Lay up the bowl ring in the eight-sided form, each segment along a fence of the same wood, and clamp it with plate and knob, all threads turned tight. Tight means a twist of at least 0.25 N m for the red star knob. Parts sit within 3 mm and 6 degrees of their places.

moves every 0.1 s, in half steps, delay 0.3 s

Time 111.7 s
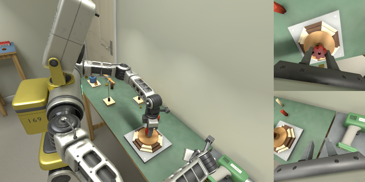C537 R578664352521578558594500466036e506609281 L530675393500600500501500400040e489616452

L499504499499606501500
L499504499499606501500
L499504499500606500500
L499504499500606500500
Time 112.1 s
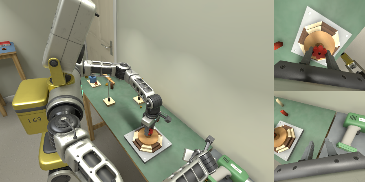C537 R578664352521578558594500466036e506609281 L530675393500600500430500429040e489615452

L499504499500606503500
L499504499501606501500
L499504499500604500500
L499504499501604501500
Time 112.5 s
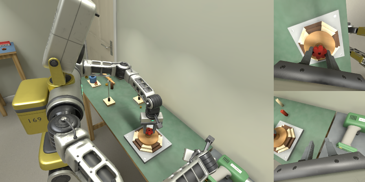C537 R578664352521578558594500466036e506609281 L530675393500600500400500501040e489614452

L499504499501606501500
L499504499500606500500
L500504500500606500500
L500504500501606501500
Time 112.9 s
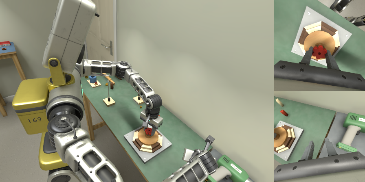C537 R578664352521578558594500466036e506609281 L530675393500600500430500571040e490613452

L500504500500606500500
L499504499500604500500
L499504499500604500500
L499504499500598500512
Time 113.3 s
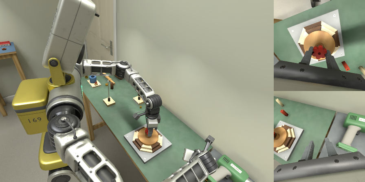C537 R578664352521578558594500466036e506609281 L530675393500600500502500600040e490612452

L500504500501562499500
L500504500500524500500
hold
hold
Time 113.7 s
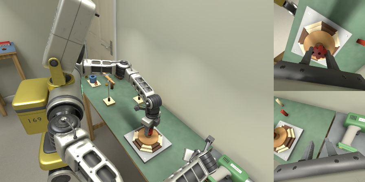C537 R578664352521578558594500466036e506609281 L530675393501600500567500574040e490612452

hold
L499500499501492499500
L500500500501454499500
L500500500500414500500
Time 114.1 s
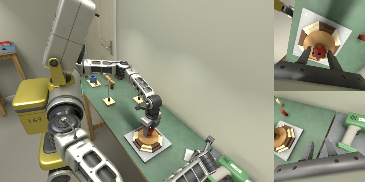C537 R578665352521578558594500466036e506609281 L530676393500600500571500570052e490612452

L500500500500398500500
L500500500500394500500
L500500500500394500500
L500500500500394500500
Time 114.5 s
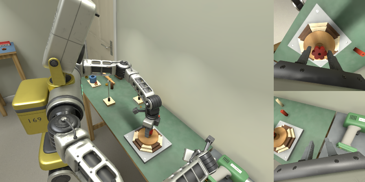C537 R578664352521578558594500466036e506609281 L530676393501600501534499594052e490612452

L499500499500392500500
L499500499500392500500
L500500500500394500500
L501500501499394499500
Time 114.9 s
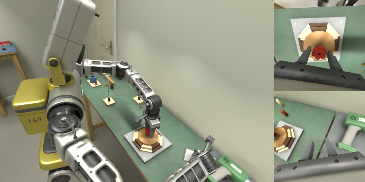C537 R578664352521578558594500466036e506609281 L530676393500600501455499589052e490612451

L500500500499394499500
L500500500500394500500
L500500500500394500500
L500500500500394500500
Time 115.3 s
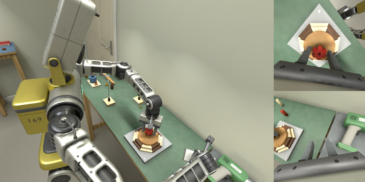C537 R578664352521578558594500466036e506609281 L530676393500600500404500529052e490613451

L500500500500394500500
L500500500500394500500
L500500500500394500500
L500500500500392500500
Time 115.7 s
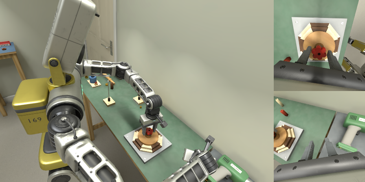C537 R578664352521578558594500466036e506609281 L530676393499600500413499450052e489614452

L500502500500392500500e500514497
L500502500500394500500
L500500500500394500500
L500500500500394500500
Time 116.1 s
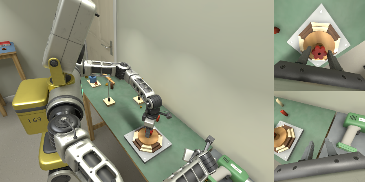C537 R578664352521578558594500466036e506609281 L530676393500600499477499403052e489615452

L500500500500394500500
L500500500500394500500
L500500500500394500500
L500500500500400500500
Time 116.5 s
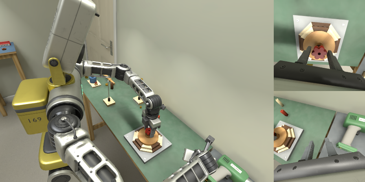C537 R578664352521578558594500466036e506609281 L530676392500600499555499416052e489617452

L500500500500438500500
hold
hold
L500500500500500500500
